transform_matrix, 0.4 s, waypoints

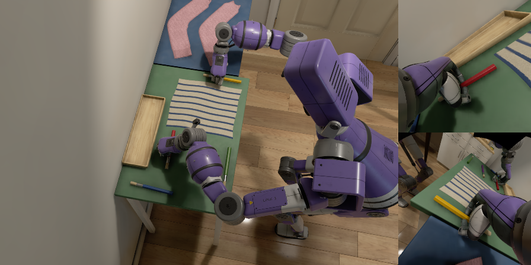R 511 -317 -4, 0 0 -100, -2 100 0, 5, tips 17 31 106, 18 59 108, 6 44 74, -10 41 66. L 648 63 -4, 1 0 -100, -100 -9 -1, 5, tips 17 -32 107, 18 -59 108, 6 -43 74, -11 -40 66. Base. Camera 385 613 1402, 11 -42 -90, -98 -21 -2
right matrix: -1.000 -0.016 -0.003 0.511 -0.016 1.000 -0.002 -0.317 0.003 -0.002 -1.000 -0.004; gripper: 0.005; thumb: 0.017 0.031 0.106; index: 0.018 0.059 0.108; middle: 0.006 0.044 0.074; ring: -0.010 0.041 0.066
left matrix: 0.085 -0.996 0.005 0.648 -0.996 -0.085 0.004 0.063 -0.004 -0.005 -1.000 -0.004; gripper: 0.005; thumb: 0.017 -0.032 0.107; index: 0.018 -0.059 0.108; middle: 0.006 -0.043 0.074; ring: -0.011 -0.040 0.066
base: 0.000 0.000 0.000

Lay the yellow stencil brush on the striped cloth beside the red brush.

right matrix: -1.000 -0.006 -0.004 0.511 -0.006 1.000 -0.003 -0.317 0.004 -0.003 -1.000 0.008; gripper: 0.000; thumb: 0.018 0.035 0.105; index: 0.019 0.056 0.106; middle: 0.007 0.044 0.070; ring: -0.010 0.041 0.061
left matrix: 0.085 -0.996 0.004 0.649 -0.996 -0.085 0.005 0.063 -0.005 -0.004 -1.000 0.009; gripper: 0.000; thumb: 0.018 -0.035 0.105; index: 0.019 -0.056 0.106; middle: 0.006 -0.043 0.069; ring: -0.010 -0.040 0.060
